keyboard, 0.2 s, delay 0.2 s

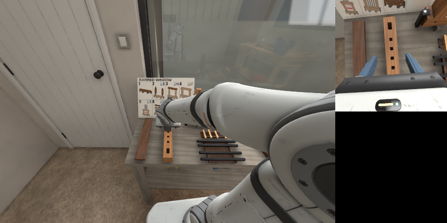R 2 451 445, 1 86 52, 100 0 -1, 72. Base. Camera 1355, 0 62 79, 100 0 0

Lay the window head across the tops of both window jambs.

> f15
